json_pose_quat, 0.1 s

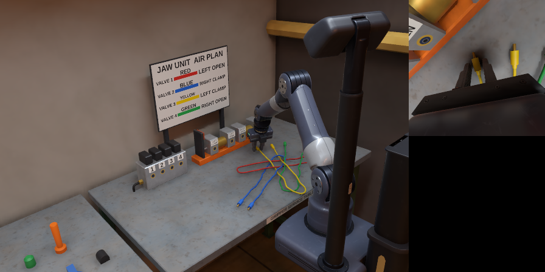R 615 -229 15, 29 -12 -95, -39 -92 0, 28. Base. Camera -505 933 868, 72 -54 -43, -63 -78 -7
{"arm": {"position": [0.615, -0.229, 0.015], "rotation": [0.033, 0.968, -0.197, 0.154], "gripper": 0.028}, "base": [0.000, 0.000, 0.000]}

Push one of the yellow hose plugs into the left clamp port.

{"arm": {"position": [0.615, -0.229, 0.014], "gripper": 0.000}}
